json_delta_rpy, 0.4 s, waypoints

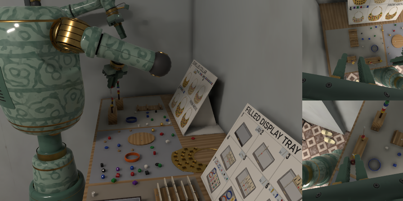R 344 -15 203, 5 50 -87, 99 -10 0, 13. L 557 124 408, 19 -34 -92, -86 -50 0, 26. Base. Camera -505 -1141 591, 67 67 -32, 70 -71 -4

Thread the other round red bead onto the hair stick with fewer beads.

{"right": {"position": {"x": 3.2, "y": 18.0, "z": -5.4}, "rotation": {"roll": 0.1, "pitch": 0.0, "yaw": 0.0}, "grip": 0.09}, "left": {"position": {"x": 0.1, "y": 0.1, "z": -0.1}}, "base": {"forward": 0.1, "left": 0.0, "turn_left": 0.0}}
